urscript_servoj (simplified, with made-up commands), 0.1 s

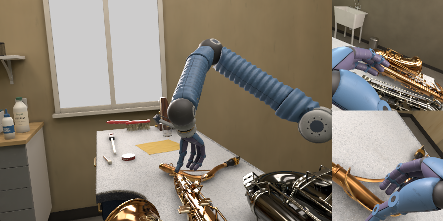R joints 13 126 -18 119 -58 97 31, 405 -641 54, 7 -24 -97, -97 19 -12, 54, tips 15 7 144, 23 76 142, 6 76 142, -10 77 137. L joints 83 35 -31 129 76 -77 97, 540 5 347, -10 -87 -49, -99 14 -4, 116, tips 15 27 139, 23 -111 142, 6 -111 142, -11 -111 137. Torso joints 233. Camera 1252 -172 415, -84 -52 -16, -52 85 -5
right: servoj([0.2341, 2.1973, -0.3115, 2.0746, -1.0133, 1.6862, 0.5350])
right: rq_move(136)
right: set_thumb([0.015, 0.007, 0.144])
right: set_index([0.023, 0.076, 0.142])
right: set_middle([0.006, 0.076, 0.142])
right: set_ring([-0.010, 0.077, 0.137])
left: servoj([1.4526, 0.6145, -0.5353, 2.2446, 1.3341, -1.3470, 1.6965])
left: rq_move(0)
left: set_thumb([0.015, 0.027, 0.139])
left: set_index([0.023, -0.111, 0.142])
left: set_middle([0.006, -0.111, 0.142])
left: set_ring([-0.011, -0.111, 0.137])
set_torso([0.233])

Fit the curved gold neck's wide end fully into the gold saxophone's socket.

right: servoj([0.2113, 2.1726, -0.3256, 2.0872, -1.0441, 1.6524, 0.5525])
right: set_thumb([0.015, 0.006, 0.144])
